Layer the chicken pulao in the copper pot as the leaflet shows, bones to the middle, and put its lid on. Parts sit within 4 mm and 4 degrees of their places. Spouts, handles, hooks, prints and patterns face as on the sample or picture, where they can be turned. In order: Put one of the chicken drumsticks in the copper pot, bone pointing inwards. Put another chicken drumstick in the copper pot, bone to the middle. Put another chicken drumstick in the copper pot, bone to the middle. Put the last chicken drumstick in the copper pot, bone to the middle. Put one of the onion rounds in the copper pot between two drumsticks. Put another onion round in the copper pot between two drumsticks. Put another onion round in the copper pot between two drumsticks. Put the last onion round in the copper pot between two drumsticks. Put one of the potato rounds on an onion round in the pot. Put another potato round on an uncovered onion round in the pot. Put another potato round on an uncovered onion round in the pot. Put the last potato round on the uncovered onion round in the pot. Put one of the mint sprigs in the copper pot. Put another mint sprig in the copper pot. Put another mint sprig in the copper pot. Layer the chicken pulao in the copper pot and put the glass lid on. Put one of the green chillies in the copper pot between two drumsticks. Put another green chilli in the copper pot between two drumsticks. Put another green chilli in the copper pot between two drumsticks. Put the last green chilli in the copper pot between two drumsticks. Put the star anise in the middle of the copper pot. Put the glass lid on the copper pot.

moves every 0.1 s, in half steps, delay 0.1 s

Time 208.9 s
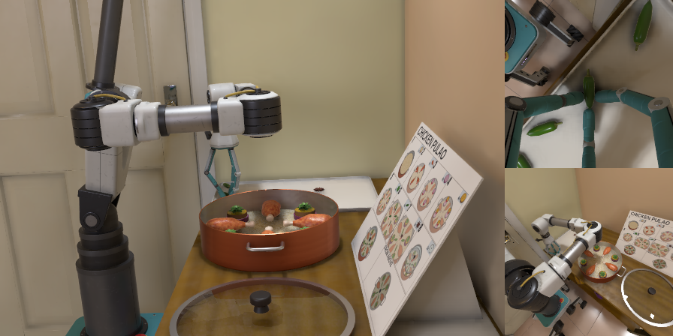C515 R474638685500600500599500514016t500486699i513508700m487507699e500564600

R499462498500502500500m501500500
R502442492500504500500
R509430472500514500500
R516426447500530500500
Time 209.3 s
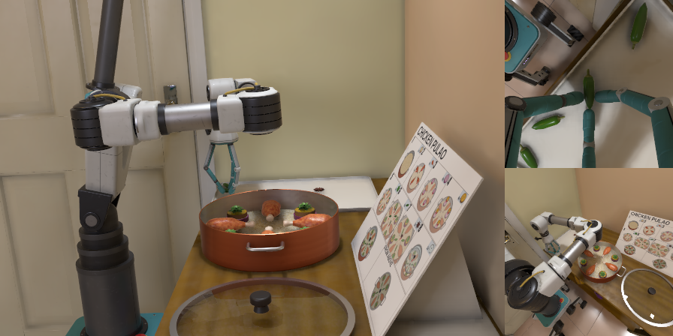C515 R474632684500600501599500512016t500486699i513508700m487508699e500560598

R524432425500550500500
R529444413498570501500
R529456408498584501500
R530466410498590501500e470476397
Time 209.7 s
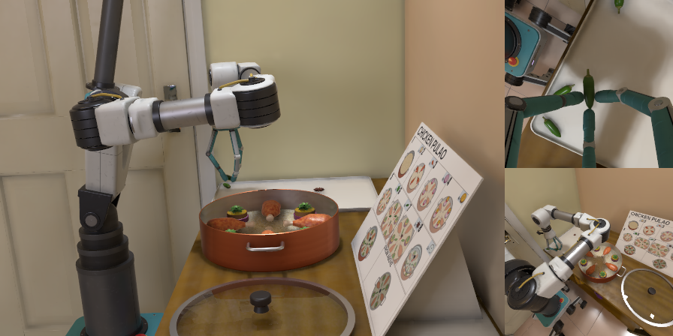C515 R479621671500600501598500481016t500486699i513508700m487508699e497555582

R528472411497590499500e466478402
R529476413498590501500e461482401
R528480414498590501500
R529482413498592501500
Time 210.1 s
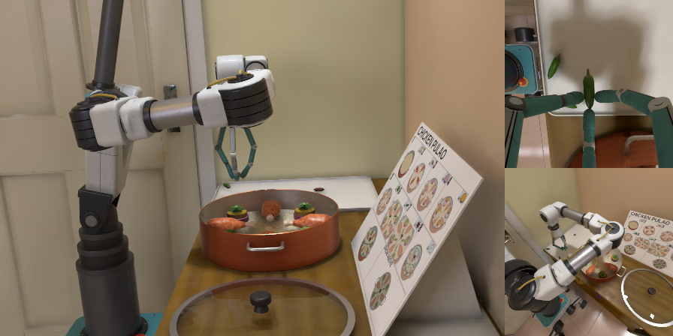C515 R484616656500600501574501433016t500486699i513508700m487508699e490551565

R529484413497592499500
R529486413497592499500
R528488411497590499500
R528490411497590499500e440496417
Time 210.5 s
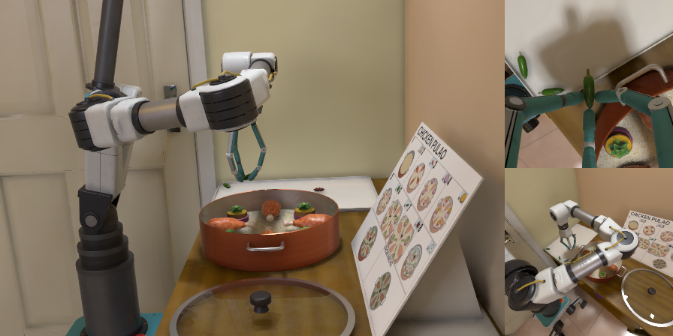C515 R490614640500600500528500404016t500486699i513508700m487508699e482550550

R528492411497590499500e437496420
R529492413499590498500e436500426
R529494413500592500500e436508430
R531496412498592501500e437506437
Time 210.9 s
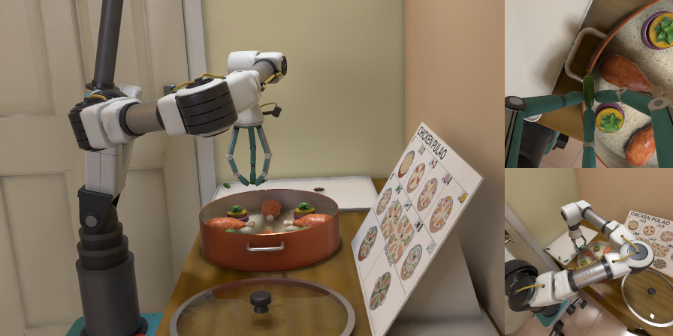C515 R495613624500600500474500403016t500486699i513508700m487508699e471550538

R528498411497590499500
R528498411497590499500
R529500408499590498500
R533504404499592498500
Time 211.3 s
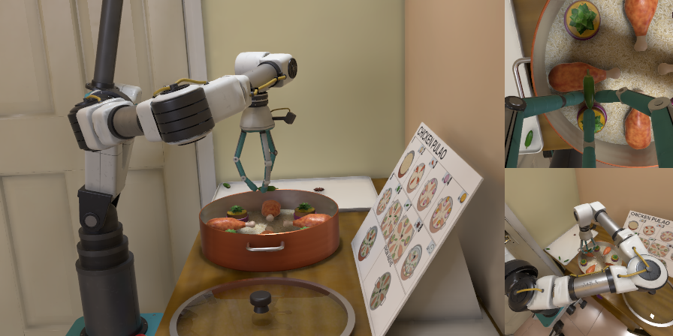C515 R500613608500600500427500431016t500486699i513508700m487508699e461551528

R534508401497582499500
R532512402497566499500
R529516413497546499500e450512468
R523520430499528498500
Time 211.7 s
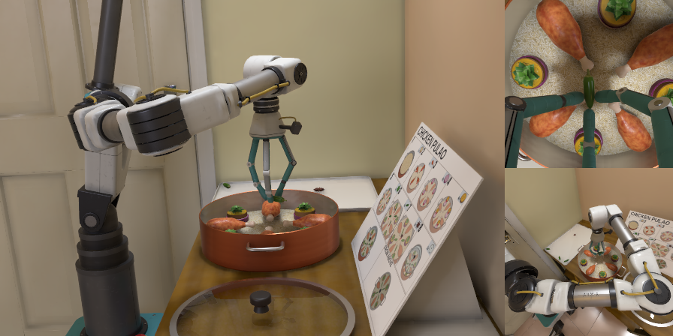C515 R507615591500600500404500472016t500486699i513508700m487508699e451554522

R515518453500514500500
R507516476
R501510490
R500504500499500498500
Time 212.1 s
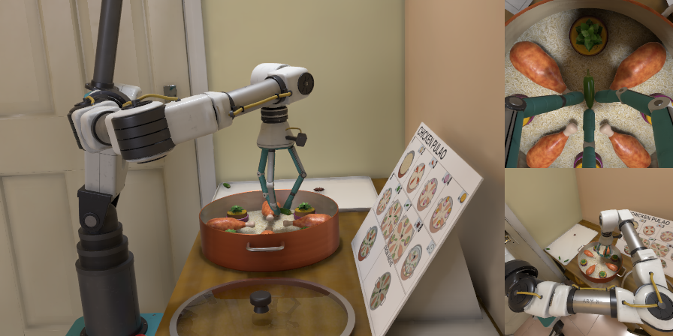C515 R509618583500600500402500481016t500486699i513508700m487508699e448555520

hold
hold
hold
hold
hold
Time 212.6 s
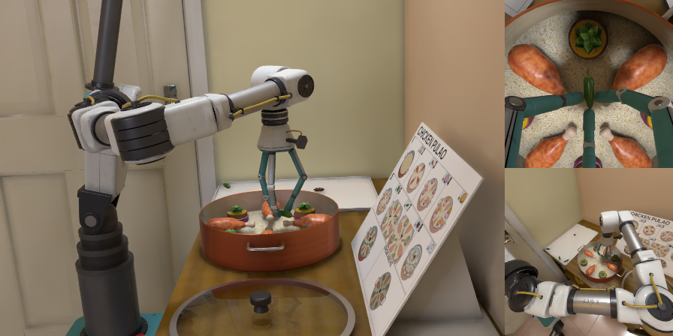C515 R509619583500600500402500481016t500486699i513508700m487508699e447555520

R497496504
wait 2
R499508503500504500500
R500522504500506500500
R500540504500508500500
R500550504500508500500
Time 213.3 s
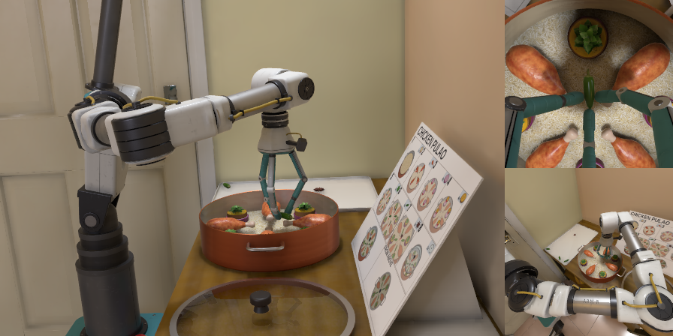C515 R510622583500600500401500483016t500486699i513508700m487508699e448556520

R499548503
R497540504
R498526501i497499499
R498514501
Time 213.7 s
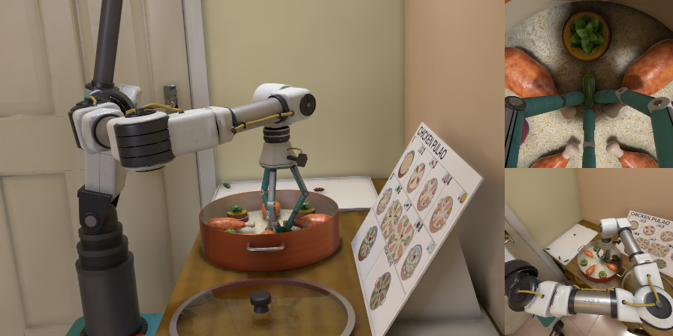C515 R510630583500600500401500486016t500486699i513508699m488507699e448559519

R498506501
hold
hold
hold
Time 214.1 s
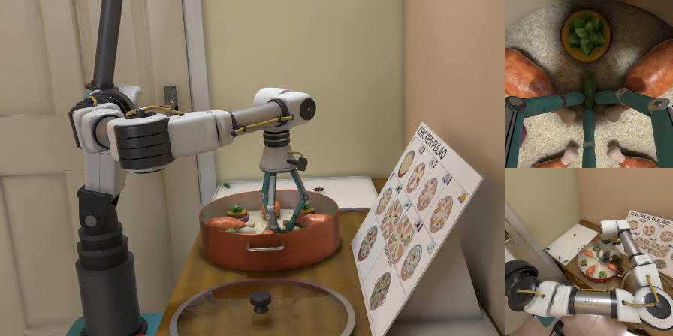C515 R510631583500600500401500486015t500486699i512508699m488507699e448560519

Rt500501500i499498500
R499494503t500501500i500499500
Rt500499500i501500500m499500500
R499492503t500498500i501501500m499501500
R497484502i501501500m498501500
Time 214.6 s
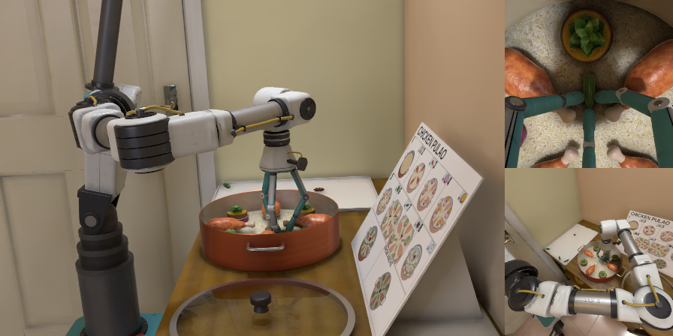C515 R510630583500600500401500486017t500486699i513508700m488507699e448559519

R496472505t500498500m499501500
R490456519i501500500
R481446540m499500500e515476510
R465442570498502501500
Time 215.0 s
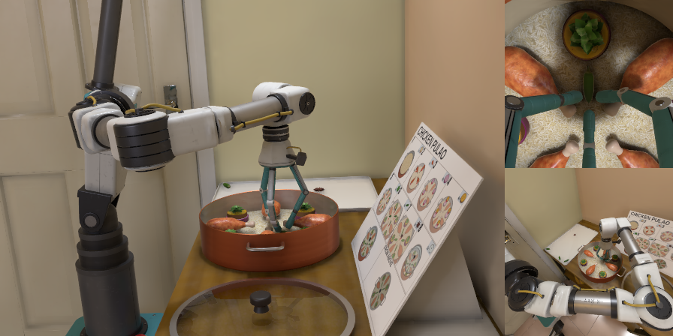C515 R509626585500600500401500486020t500483699i514509700m486508699e449557520

R452444595497504502500
R444452613495506503500
R441460620493506504500
R440470623494506506500
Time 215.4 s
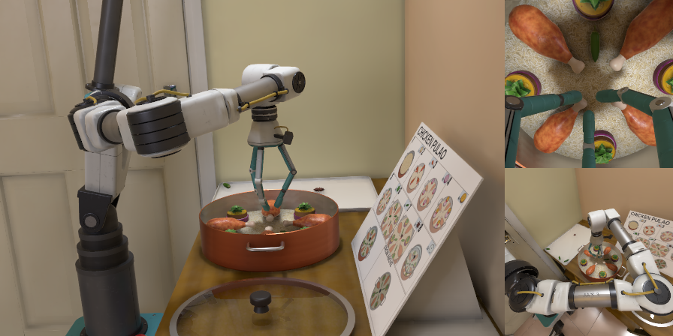C515 R501617600500600498401499488021t500483699i514509700m485508699e459551527

R438478624494508506500e580466574
R438484624493508504500
R437490625493508504500
R436498623493508504500
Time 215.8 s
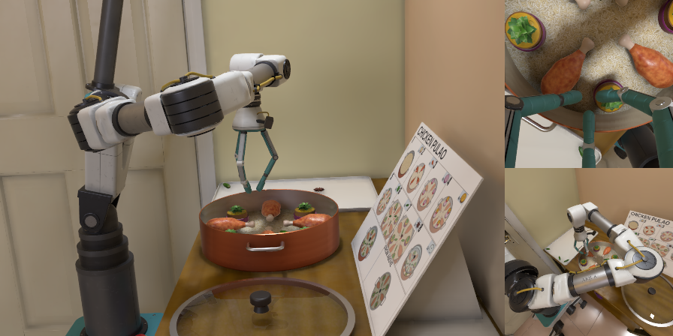C515 R491613621497600493400497493021t500483699i514509700m485508699e475545543

R436508623496508505500
R435524618495506503500e569486615
R436540611495506503500
R443556591497506502500
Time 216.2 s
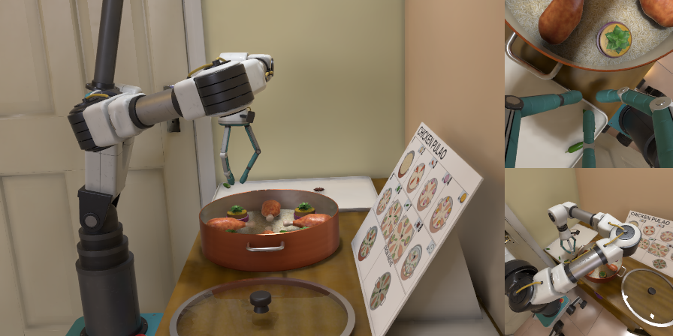C515 R480616642495599489400494497021t500483699i514509700m485508699e488542564

R454566569498504501500
R468566541499502503500
R479558521
R490542506
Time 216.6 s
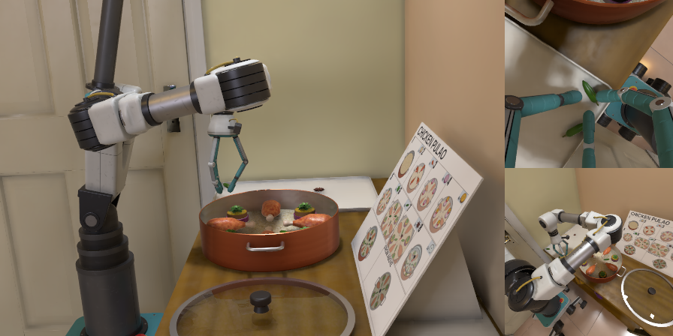C515 R472627653493599487400493500021t500483699i514509700m485508699e494546576

R496526500
hold
hold
hold
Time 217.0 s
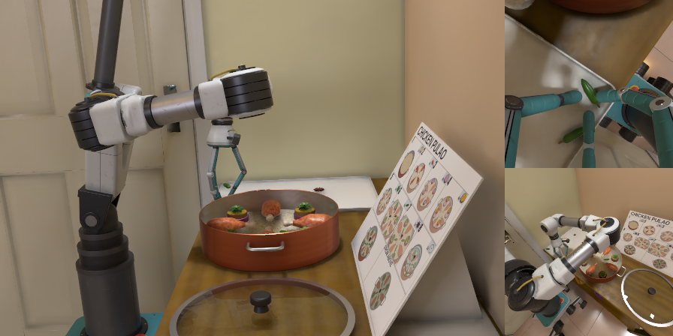C515 R472631653493599488400493500021t500483699i514509700m485508699e494549576

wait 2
R497506502t500498500i502501500m498501500
R497516502499500498500
R496526500
R497530499
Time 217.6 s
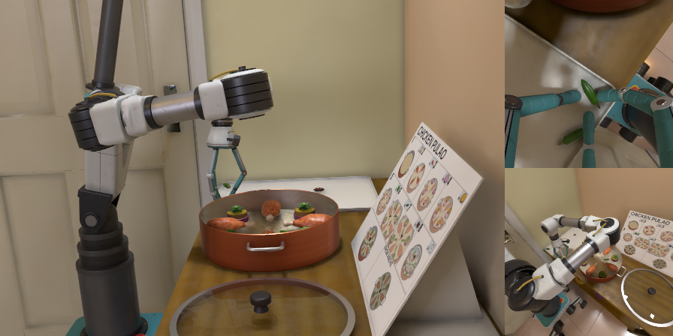C515 R471633653493599488400493500024t500482699i516509700m484509699e494550576

R497526499
R497518499
R497510502
hold
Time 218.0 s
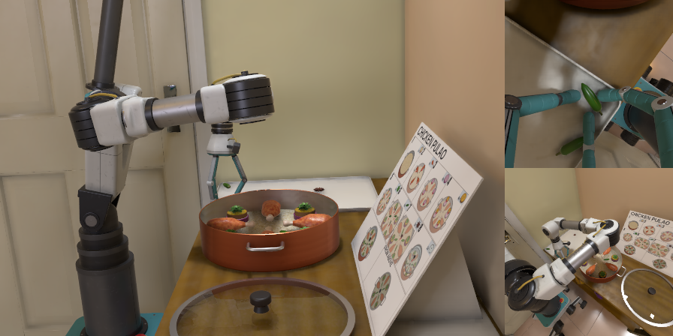C515 R471638652493599488400493500025t500481699i516510700m484509699e495552576

hold
R498498501
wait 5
R498500501
hold
hold
Rt500505500i495497500m504498500
hold
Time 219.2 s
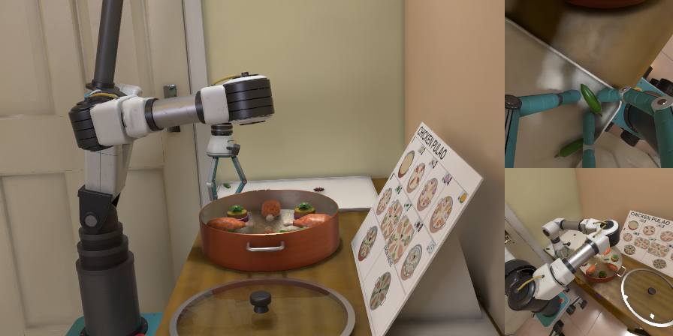C515 R471638652493599488400493500024t500482699i516510700m484509699e495552576

Rt500505500i495497500
Rt500501500i497498499m501499500
R499498503
R500498504
